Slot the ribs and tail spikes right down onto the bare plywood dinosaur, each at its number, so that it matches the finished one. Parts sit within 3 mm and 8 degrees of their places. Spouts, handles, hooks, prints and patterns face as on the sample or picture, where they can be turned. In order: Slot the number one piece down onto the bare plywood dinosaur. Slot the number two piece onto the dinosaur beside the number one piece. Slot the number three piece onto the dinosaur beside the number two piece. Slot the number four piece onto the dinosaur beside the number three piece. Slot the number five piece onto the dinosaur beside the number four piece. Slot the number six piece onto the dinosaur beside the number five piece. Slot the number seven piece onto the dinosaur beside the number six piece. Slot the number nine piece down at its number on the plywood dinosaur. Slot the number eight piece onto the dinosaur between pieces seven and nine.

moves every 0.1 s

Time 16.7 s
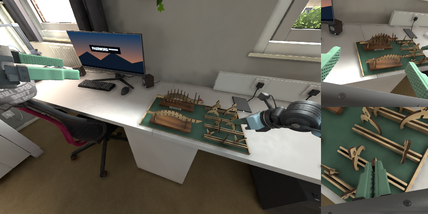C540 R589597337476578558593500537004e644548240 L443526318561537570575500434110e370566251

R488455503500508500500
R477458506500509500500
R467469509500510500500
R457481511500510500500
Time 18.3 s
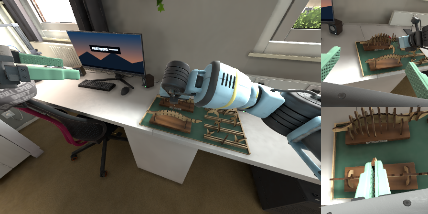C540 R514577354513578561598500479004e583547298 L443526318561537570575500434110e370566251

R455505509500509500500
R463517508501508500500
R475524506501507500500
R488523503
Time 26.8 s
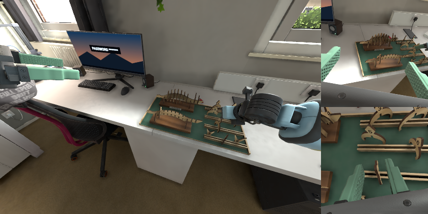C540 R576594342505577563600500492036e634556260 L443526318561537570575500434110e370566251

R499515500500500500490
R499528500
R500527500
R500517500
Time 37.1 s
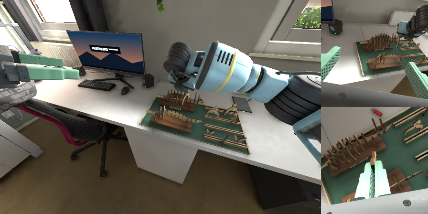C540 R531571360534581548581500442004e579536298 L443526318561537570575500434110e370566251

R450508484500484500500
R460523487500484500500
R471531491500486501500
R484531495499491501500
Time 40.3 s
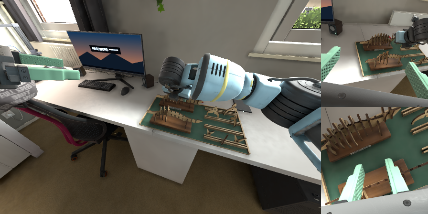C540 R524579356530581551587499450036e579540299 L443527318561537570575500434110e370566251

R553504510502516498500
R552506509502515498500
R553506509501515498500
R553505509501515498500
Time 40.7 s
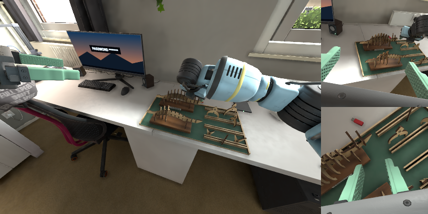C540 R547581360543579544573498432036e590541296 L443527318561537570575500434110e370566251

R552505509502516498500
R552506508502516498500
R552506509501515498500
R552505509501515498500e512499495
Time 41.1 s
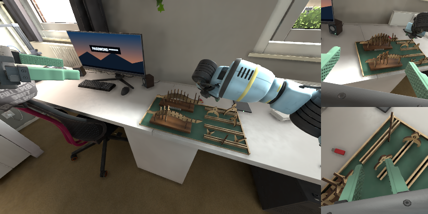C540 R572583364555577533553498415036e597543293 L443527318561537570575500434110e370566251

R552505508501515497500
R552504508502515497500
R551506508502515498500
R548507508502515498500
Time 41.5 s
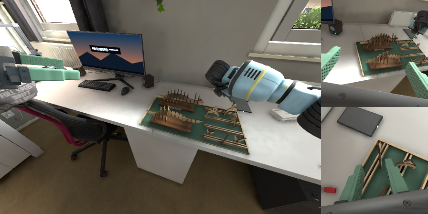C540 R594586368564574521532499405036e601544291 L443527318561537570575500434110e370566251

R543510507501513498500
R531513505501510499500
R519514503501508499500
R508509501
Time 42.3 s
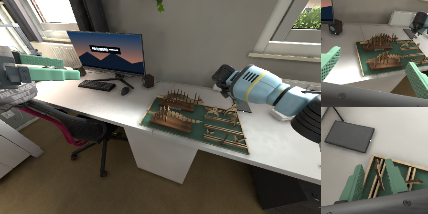C540 R606592370568573512518500402036e599547292 L443527318561537570575500434110e370566251

R501529500
R501528500500499500500
R500516500
R500507500
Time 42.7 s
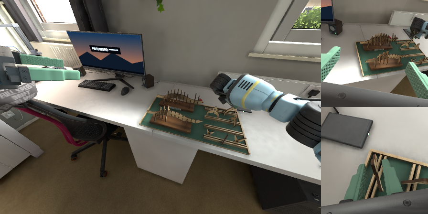C540 R607602370568573513519500402026e599552292 L443527318561537570575500434110e370566251

hold
hold
R499500500500500500474
hold
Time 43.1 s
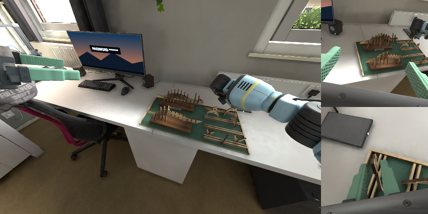C540 R607602370568573513519500402014e599552292 L443527318561537570575500434110e370566251

hold
hold
R500498500
R500487500
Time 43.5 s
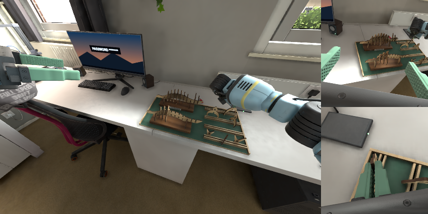C540 R606602370568573513519500402004e599552292 L443527318561537570575500434110e370566251

R500474500500499500500
R496460500500494500500
R490453499500489500500
R477454497500486500500
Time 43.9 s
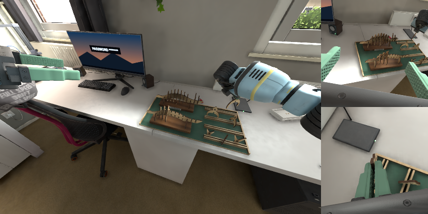C540 R603584370566573521530500405004e603545290 L443527318561537570575500434110e370566251

R465464494500485500500e507480496
R453478492500484500500
R447491490500484500500
R444497490500485500500
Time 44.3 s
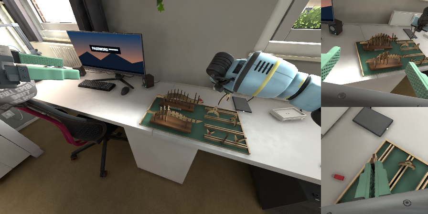C540 R586575366560572534549500413004e604539290 L443526318561537570575500434110e370566251

R444498489499485500500
R444498489499484500500
R444498489500484500500
R444498489500484501500e481495508
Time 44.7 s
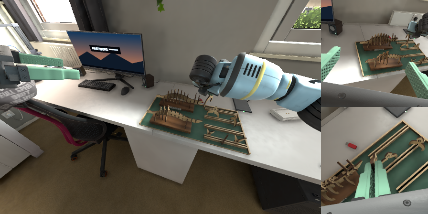C540 R559574361550572548570500429004e598539293 L443526318561537570575500434110e370566251

R443497489500484501500
R443497489500484500500
R443499488500484500500
R443499488500484500500
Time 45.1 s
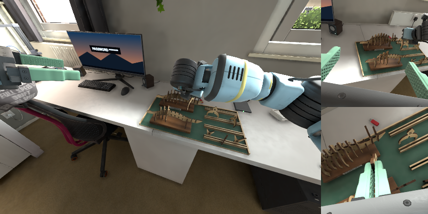C540 R534574356536572559585500447004e588538296 L443527318561537570575500434110e370566250

R445501489500485500500
R451511490500485500500
R460521492500486500500e483507504
R476524495500491500500
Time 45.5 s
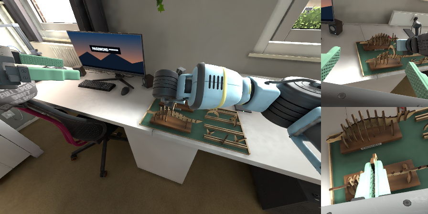C540 R515579352524572565594499466004e578539299 L443526318561537570575500434110e370566251

R490521498500496501500
R498513500
R500505500500499500500
hold
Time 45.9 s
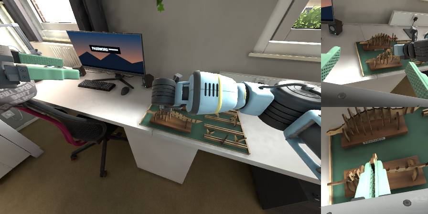C540 R514584351522572565595500468004e577542299 L443526318561537570575500434110e370566251

hold
R501503500
R501507500
R500510500
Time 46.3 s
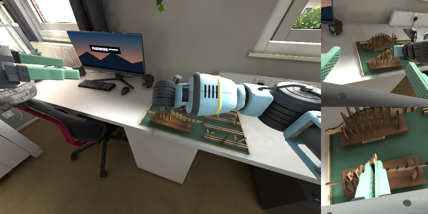C540 R514586351522572565595500468004e577543299 L443526318561537570575500434110e370566251

R500511500499500500500
R501513501498500501500
R501514501498500501500
R501513501
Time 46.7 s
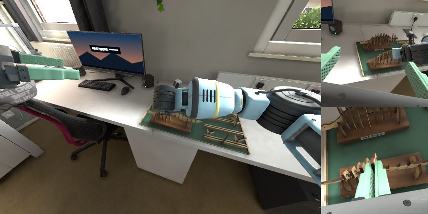C540 R514591352521574564595500468004e578546299 L443526318561537570575500434110e370566251

R502511501499500500500
R502506501499500500500
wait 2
R501502500
R500500500500500500510
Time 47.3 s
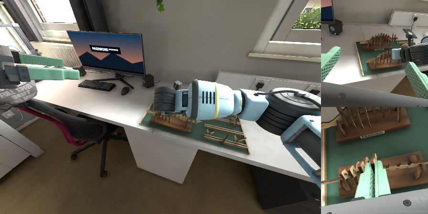C540 R514592352521574564595500468004e578547299 L443526318561537570575500434110e370566251

R500499500500500500506
hold
hold
R500497500
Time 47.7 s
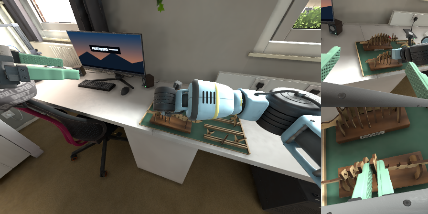C540 R514591352521574564595500468010e578546299 L443526318561537570575500434110e370566251

R500487500
R502476500500499500526
R510473502500493500500
R519476506500485500500
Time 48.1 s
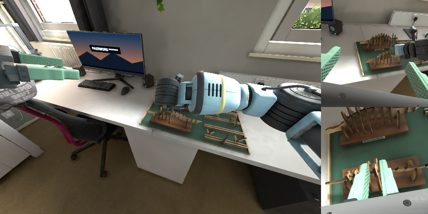C540 R516583352518574565596500472025e581542298 L443526318561537570575500434110e371566251

R527484508500482500500e545490487
R531492508500481500500e548495483
R532498508500481500500e547500480
R533502508500481500500e546504477
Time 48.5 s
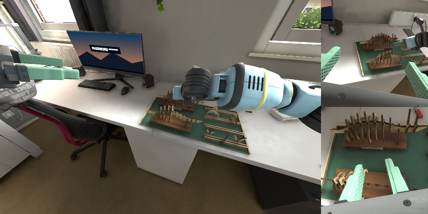C540 R528579355500574567600500500036e601540291 L443526318561537570575500434110e370566251

R533505508500481500500e541504476
R533507508500481500500
R532507508500481500500
R533508507500481499500
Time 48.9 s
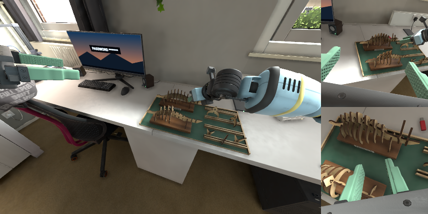C540 R542581359481574565596500528036e617542281 L443526318561537570575500434110e370566251

R532507507500481499500
R532507507500481500500
R533507506500481500500
R533508506500481500500
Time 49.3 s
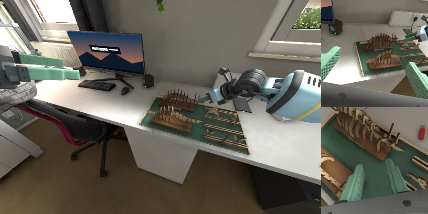C540 R556584362464574557585500553036e626545272 L443526318561537570575500434110e370566251

R533509506500480499500
R532508506500480499500
R532510505500481500500
R531512505500481500500
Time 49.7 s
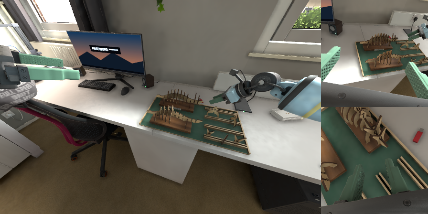C540 R568587364452574546569500572036e629548269 L443526318561537570575500434110e370566251

R525514503500483500500
R517515502500486500500
R508510501501492499500
R502504500501497499500
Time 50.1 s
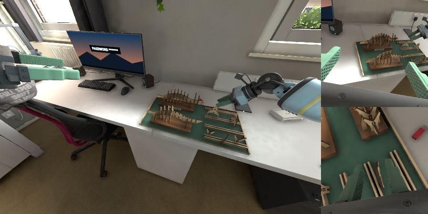C540 R578594365442574534551500586036e627552271 L443526318561537570575500434110e370566251

hold
hold
R501514500500499500490
R502527500e498507502
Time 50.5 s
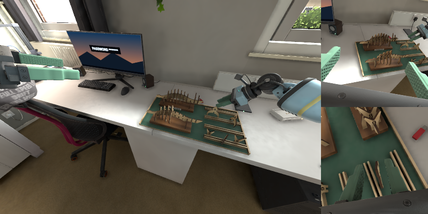C540 R578595365442574534550499587028e626553271 L443526318561537570575500434110e370566251

R502528500
R501516500500500500500
R500507499
R500502500
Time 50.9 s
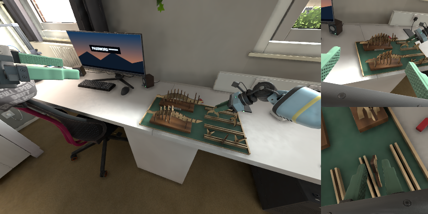C540 R579603365442574533549500587026e626555271 L443526318561537570575500434110e370566251

hold
R500501500500500500474
hold
hold
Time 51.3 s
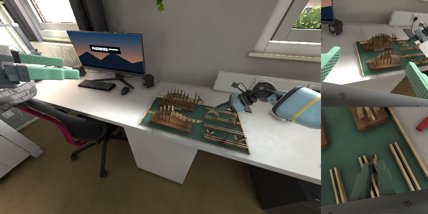C540 R579604365442574533550500587005e626555271 L443526318561537570575500434110e370566251

hold
R500498500
R499488500
R498477500500501500500
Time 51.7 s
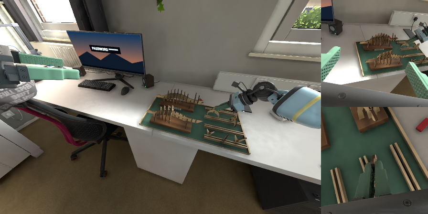C540 R579602365442574533550500587004e626554271 L443526318561537570575500434110e370566251

R490474498500506500500
R481476496500512500500
R475480496500516500500
R473483495500518500500
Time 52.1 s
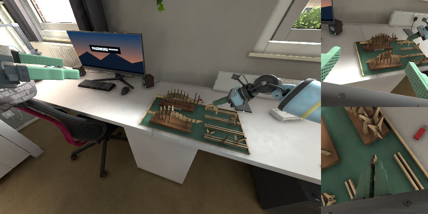C540 R572592364448574542562500578004e629549269 L443526318561537570575500434110e370566251

R472486494500519501500
R472486494500519501500
R471487494500518501500
R471488494499518500500e490488512
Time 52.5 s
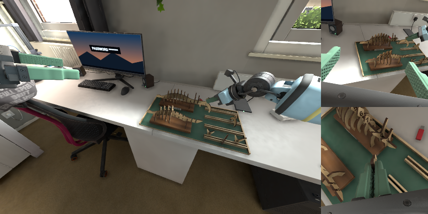C540 R560586361460574555581500559004e628545270 L443526318561537570575500434110e370566251

R472489494499519500500
R472489494500519500500
R472489494500519500500
R472489493500519500500
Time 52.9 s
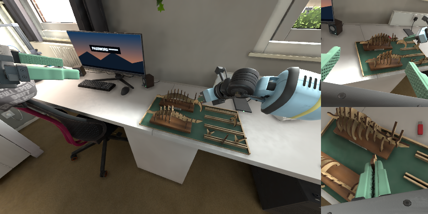C540 R548581358477574563594500535004e622541277 L443526318561537570575500434110e370566251

R471490492500519501500
R471491492500519501500e470491523
R471493492500519500500e465490524
R471494492500519500500e460491524
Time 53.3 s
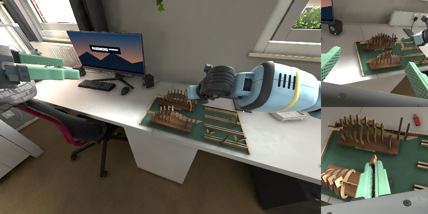C540 R537578355492574567599500511004e609538287 L443526318561537570575500434110e370566251

R471497492500519500500
R471500491500518500500
R473507491500518500500
R476514492500518500500
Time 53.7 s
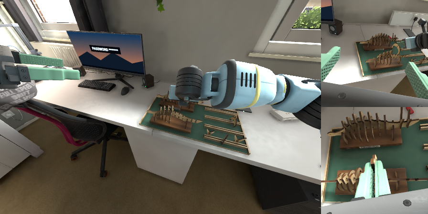C540 R523578351513574566598500480004e591537295 L443526318561537570575500434110e370566251

R484518495499513500500
R493519497500506500500
R499512499500502500500
hold
